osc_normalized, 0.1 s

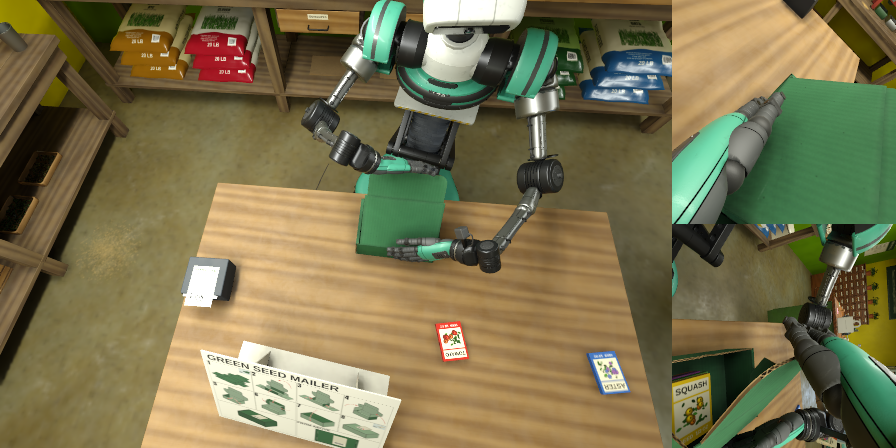R 500 -18 993, 33 47 -81, -79 61 3, 28, tips 55 104 74, 26 141 101, 4 153 102, -18 144 97, -40 122 85. L 534 52 888, -73 -54 -42, -69 60 41, 29, tips 56 -104 74, 27 -143 97, 4 -153 102, -18 -145 97, -40 -123 85. Base. Camera 959 1 1778, -37 -17 -91, -35 94 -4

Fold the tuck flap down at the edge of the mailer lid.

[0.020, 0.001, -0.026, -0.001, -0.032, -0.001, 0.41, 0.000, 0.000, 0.000, 0.000, 0.000, 0.000, 0.000, 0.000, 0.000, 0.000, 0.000, 0.000, 0.000, 0.000, 0.000, 0.000, 0.000, 0.000, 0.000, 0.000, 0.000, 0.39, 0.000, 0.000, 0.000, 0.000, 0.000, 0.000, 0.000, 0.000, 0.000, 0.000, 0.000, 0.000, 0.000, 0.000, 0.000, 0.000, 0.000, 0.000]
